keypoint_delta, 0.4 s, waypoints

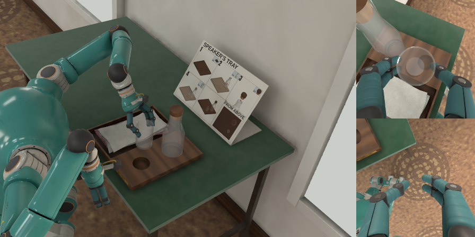R -141 990 798, 19 98 7, 28 1 -96, 26, tips 0 -22 146, 12 21 147, -12 21 147. L -36 1046 1176, 46 84 -29, -53 0 -85, 59, tips 0 39 145, 12 -37 146, -12 -38 147. Base. Camera 1208, 6 64 76, 100 -9 0

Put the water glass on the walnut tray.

R500500501498501504501501495t500500500i500501500m500501500 L504526456494500505490500471t500473493i500521496m500523495 B500500500
